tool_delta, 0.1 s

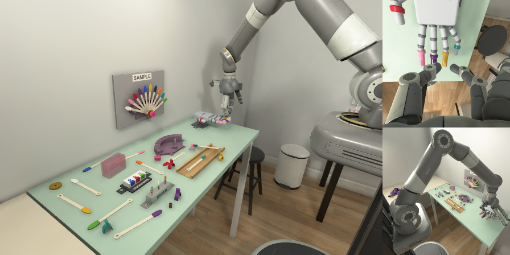R 214 312 1049, 11 99 8, 48 -12 87, 20, tips 0 -24 177, 30 124 157, 0 19 178, -30 124 157. Camera 423, 2 37 93, 100 -6 0

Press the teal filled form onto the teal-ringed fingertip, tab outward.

R502496473499502487498t500502499i500499500m500501500r500499500
